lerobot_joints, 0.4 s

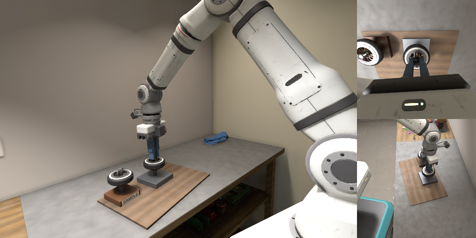R joints -22 29 103 0 49 170, 550 194 106, 0 0 -100, 53 -85 0, 14. Torso joints 355. Camera -98 412 362, 88 -44 -18, -45 -89 -4
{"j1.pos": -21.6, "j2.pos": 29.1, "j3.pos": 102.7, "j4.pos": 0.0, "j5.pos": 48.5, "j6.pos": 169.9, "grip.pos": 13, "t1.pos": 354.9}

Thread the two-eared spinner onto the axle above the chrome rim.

{"j1.pos": -21.6, "j2.pos": 28.9, "j3.pos": 102.6, "j4.pos": 0.3, "j5.pos": 49.1, "j6.pos": 168.9, "grip.pos": 38, "t1.pos": 354.7}
